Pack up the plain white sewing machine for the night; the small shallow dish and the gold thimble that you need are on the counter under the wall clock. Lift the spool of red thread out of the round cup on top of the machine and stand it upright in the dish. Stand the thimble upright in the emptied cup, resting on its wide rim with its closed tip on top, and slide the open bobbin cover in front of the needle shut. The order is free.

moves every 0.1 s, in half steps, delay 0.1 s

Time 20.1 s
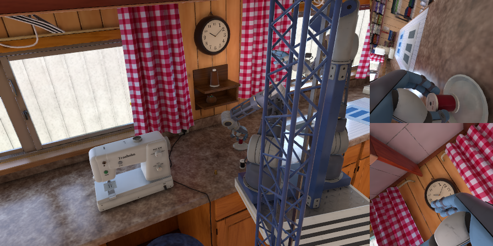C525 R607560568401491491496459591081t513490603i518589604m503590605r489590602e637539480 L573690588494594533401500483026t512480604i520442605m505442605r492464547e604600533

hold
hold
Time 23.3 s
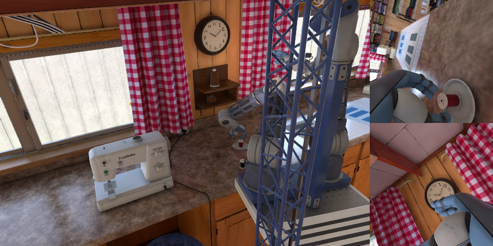C525 R607560568401491491496459591081t513490603i518589604m503590605r489590602e637540480 L566684579494594533402500481035t513484604i520436605m506437605r492466556e603594531

L439498417498496499500t500501500i500499500m500501500r500500499
L438500415498494499500t500501500i500501500r499500500
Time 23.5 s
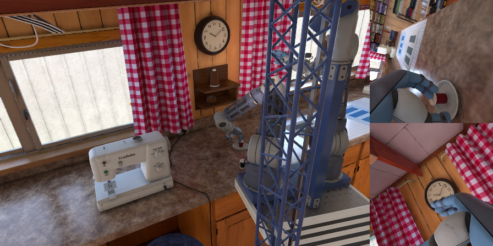C525 R607560568401491491496459591081t513490603i518589604m503590605r489590602e637540480 L560684570494594532402500480033t513483604i520437605m505438605r492466555e600592531

L437498417r500500501e458496515
L437500417500496500500i500501500e451506519
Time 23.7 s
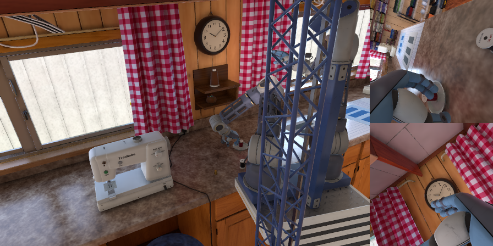C525 R607560568401491491496459591081t513490603i518589604m503590605r489590602e637540480 L553683560493595532403500477034t513484604i520437605m505438605r491466555e596591533

L437500417498496499500e446508519
L437498417498496499500e438508519
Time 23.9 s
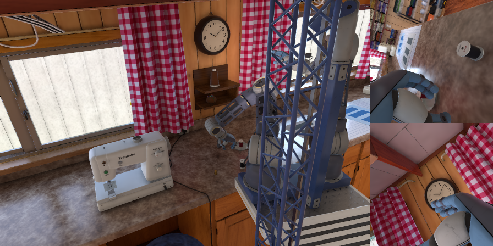C525 R607560568401491491496459591081t513490603i518589604m503590605r489590602e637540480 L546684551493595532403500476034t513484604i520438605m505438605r492466556e590592535

L437502417498496499500e432512519
L437508417498494501500e423520519
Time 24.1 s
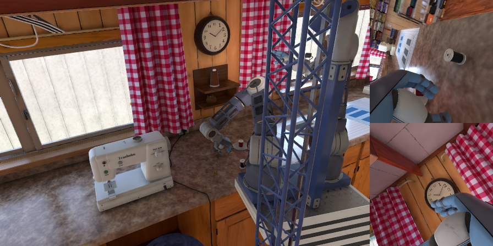C525 R607560568401491491496459591081t513490603i518589604m503590605r489590602e637540480 L539684542492595531403501474034t513484604i520438605m505438605r492466556e583593537

L444520423e414518514
L451530433498496499500e407510506
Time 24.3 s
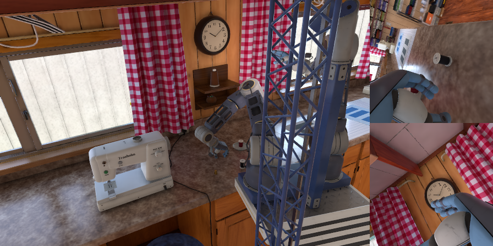C525 R607560568401491491496459591081t513490603i518589604m503590605r489590602e637539480 L531686531491595530404500472034t513484604i520438605m505438605r492466556e570595539

L463532449e422516502
L478526468500498500500e455524505
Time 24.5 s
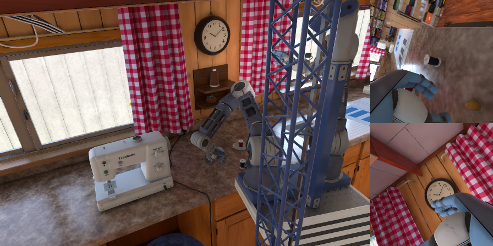C525 R607560568401491491496459591081t513490603i518589604m503590605r489590602e637540480 L527689526491595530404500471034t513484604i520438605m505438605r492466556e564596539

L491518483
hold
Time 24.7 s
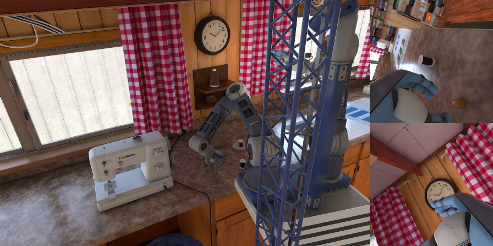C525 R607560568401491491496459591081t513490603i518589604m503590605r489590602e637540480 L525692524491595530404500471034t513484604i520438605m505438605r492466556e559598540

L499500498
hold
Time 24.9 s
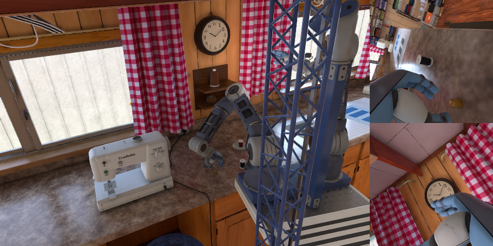C525 R607560568401491491496459591081t513490603i518589604m503590605r489590602e637540480 L525692523491595530404500471034t513484604i520438605m505438605r492466556e557600540

hold
hold
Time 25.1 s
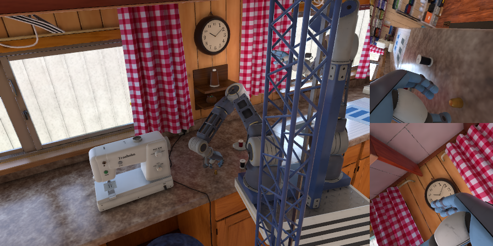C525 R607560568401491491496459591081t513490603i518589604m503590605r489590602e637540480 L525692523491595530404500471034t513484604i520438605m505438605r492466556e557600540

hold
L502500499
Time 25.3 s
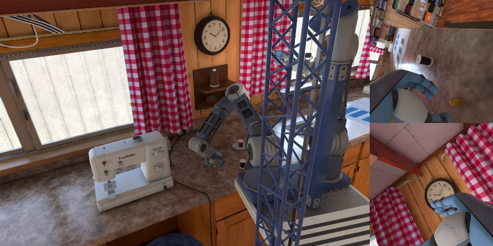C525 R607560568401491491496459591081t513490603i518589604m503590605r489590602e637540480 L525692523491595530404500471034t513484604i520438605m505438605r492466556e557600540

hold
hold
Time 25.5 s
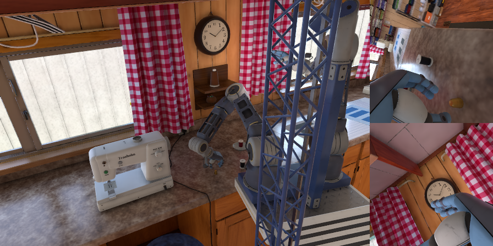C525 R607560568401491491496459591081t513490603i518589604m503590605r489590602e637540480 L525692523491595530404500471034t513484604i520438605m505438605r492466556e557600540

hold
L501508498
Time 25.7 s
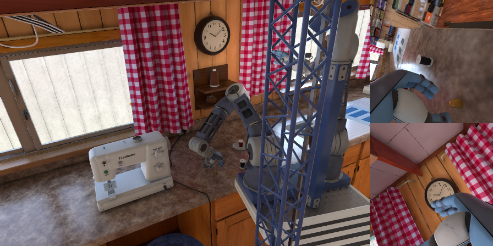C525 R607560568401491491496459591081t513490603i518589604m503590605r489590602e637540480 L525693523491595530404500471034t513484604i520438605m505438605r492466556e558600540

L501520498
L501528498t500496500i500502500m500502500r500500499
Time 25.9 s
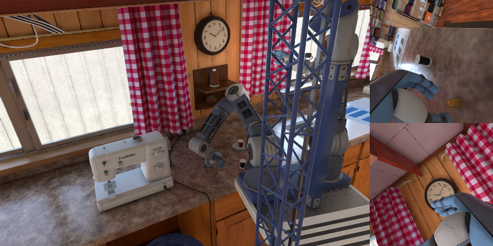C525 R607560568401491491496459591081t513490603i518589604m503590605r489590602e637540480 L525694523491595530404500471034t513484604i520438605m505438605r492466556e557600540

L501530498i500504500m500504500
L501526496i500501500m500502500
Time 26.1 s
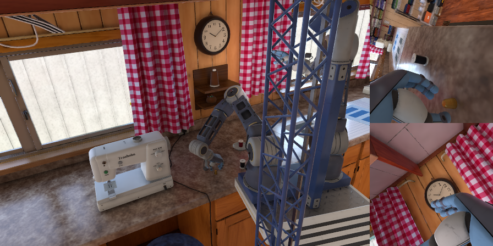C525 R607560568401491491496459591081t513490603i518589604m503590605r489590602e637540480 L525697523491595530404500471031t513483604i520439605m505439605r492466555e556603541

L499520496i500502500m500502500
L501512498t500497500m500502500
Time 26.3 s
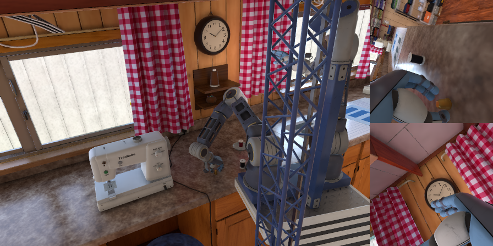C525 R607560568401491491496459591081t513490603i518589604m503590605r489590602e637540480 L525700523491595530404500471028t513481604i520440605m505441605r492466555e555605541

Lt500501500i500499500m499500500r500500501
Lt500496500i500502500m500502500r499500500
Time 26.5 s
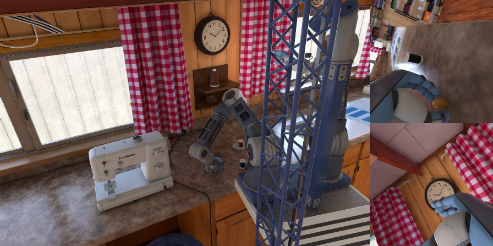C525 R607560568401491491496459591081t513490603i518589604m503590605r489590602e637540480 L525702523491595530404500471026t513480604i520441605m505442605r492466555e554606542

Li500504500m500505500r500500501
Lt500496500
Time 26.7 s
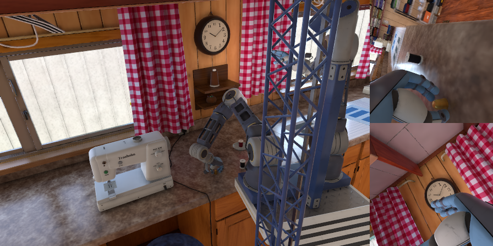C525 R607560568401491491496459591081t513490603i518589604m503590605r489590602e637540480 L525701523491595530404500471024t513479604i520441605m505442605r491466555e554606542

Lt500496500i500504500m500505500
Li500504500m500505500
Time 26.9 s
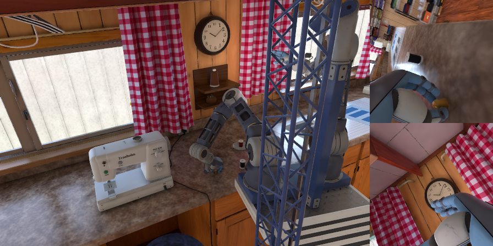C525 R607560568401491491496459591081t513490603i518589604m503590605r489590602e637540480 L525701523491595530404500471018t513476604i520444605m505446605r492466556e554606542

Lt500497500i500504500m500505500
Lt500496500i500505500m500505500
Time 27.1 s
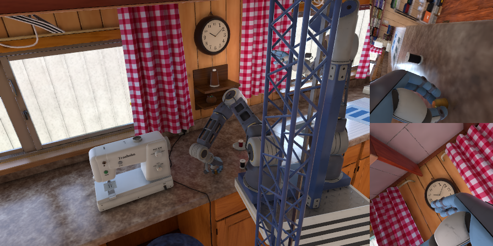C525 R607560568401491491496459591081t513490603i518589604m503590605r489590602e637540480 L525701523491595530404500471014t513474604i520447605m505449605r492466556e554606542

Lt500501500i500505500m500500499
Li500505500m500500499
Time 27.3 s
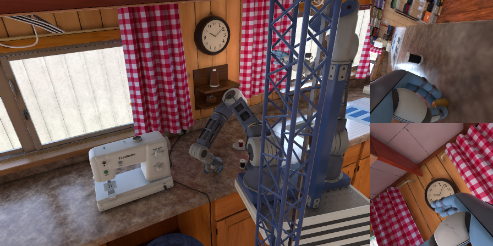C525 R607560568401491491496459591081t513490603i518589604m503590605r489590602e637540480 L525701523491595530404500471011t513474605i520450605m505450606r492466556e554606542

Li500505500
Lt500496500i500501500m500501500r500500499
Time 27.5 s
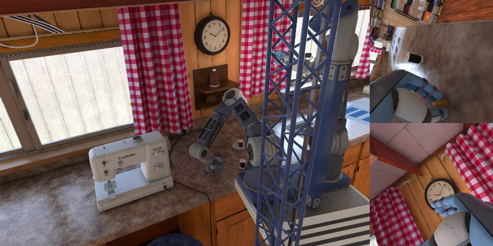C525 R607560568401491491496459591081t513490603i518589604m503590605r489590602e637540480 L525701523491595530404500471012t513476605i520452606m505450605r492466556e554606542

Lt500491498i499501499m500503499r500500498
Lt500493498i499500499m500502499r500500497
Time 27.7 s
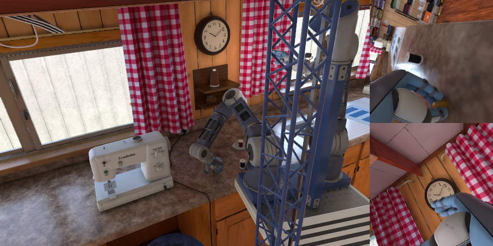C525 R607560568401491491496459591081t513490603i518589604m503590605r489590602e637540480 L525701523491595530404500471010t513474605i520452606m505450605r492466555e554606542

Li500502499m500503499
Lt501495499i500503499m500504499r500500498
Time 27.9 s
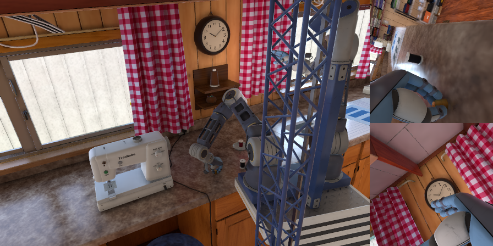C525 R607560568401491491496459591081t513490603i518589604m503590605r489590602e637540480 L525701523491595530404500471009t513473604i520452605m505450605r492466554e554606542

Lt501494499i500504499r500500498
Li499503499r500500498
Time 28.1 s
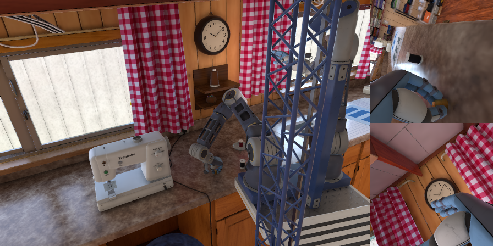C525 R607560568401491491496459591081t513490603i518589604m503590605r489590602e637540480 L525701523491595530404500471009t513473604i520453605m505450605r492466552e554606542

Lr500499498
L499496498
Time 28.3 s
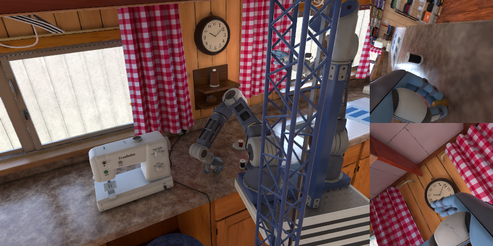C525 R607560568401491491496459591081t513490603i518589604m503590605r489590602e637540480 L525701523491595530404500471009t513473605i520453605m506451605r492466551e554606542

L499486498e508496500
L499470498t500493498m500504498r500499499
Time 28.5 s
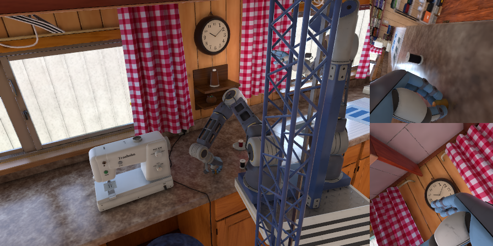C525 R607560568401491491496459591081t513490603i518589604m503590605r489590602e637540480 L525701523491595530404500471009t513473605i520453605m506451605r492465550e554606541

L496450499
L488432497500498500500r500500499e511448484
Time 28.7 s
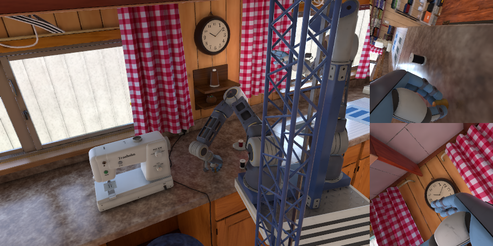C525 R607560568401491491496459591081t513490603i518589604m503590605r489590602e637540480 L525697523491595530404500471009t513473605i520453605m506451605r492465550e556604541

L475420493500490500500e506442481
L463412491500482500500r500500499e497436474
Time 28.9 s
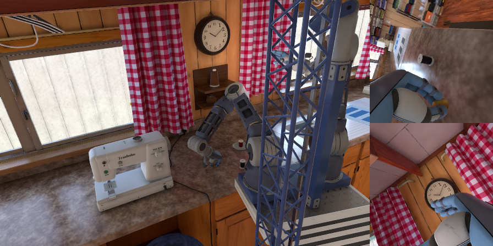C525 R607560568401491491496459591081t513490603i518589604m503590605r489590602e637540479 L523689523490595529405500469009t513473605i520453605m506451605r492465549e557598539

L453408490500478500500
L447408490500478500500t500492498m499505498e483416451
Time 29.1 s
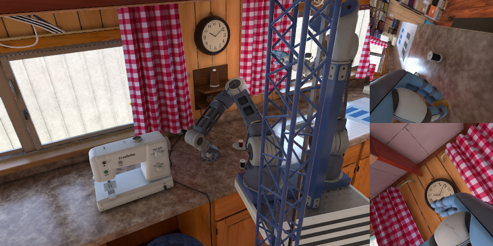C525 R607560568401491491496459591081t513490603i518589604m503590605r489590602e637539480 L518679522488595528408500462009t513473605i520453605m506451605r492465549e557591537

L445408490500476500500e484418447
L445408488500476500500e492438456
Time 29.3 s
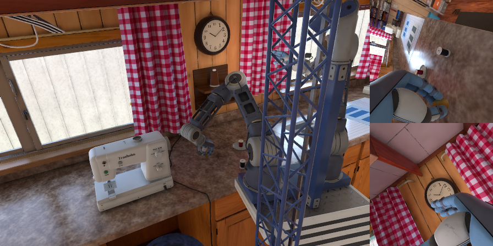C525 R607560568401491491496459591081t513490603i518589604m503590605r489590602e637540480 L512669521486595527411500454008t513473605i520453605m505451605r492465549e555582531

L447408490500476500500r500500499e498452464
L447408490500476500500
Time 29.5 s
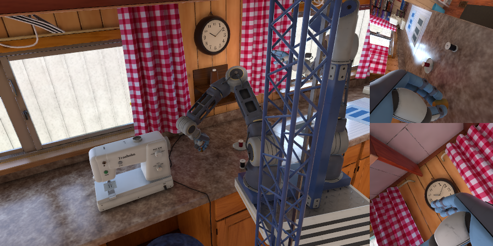C525 R607560568401491491496459591081t513490603i518589604m503590605r489590602e637540480 L506659520483595526416500446008t513473605i520453605m505451605r492465548e554575526

L445408490500478500500e494444448
L441410489500478500500e491450447
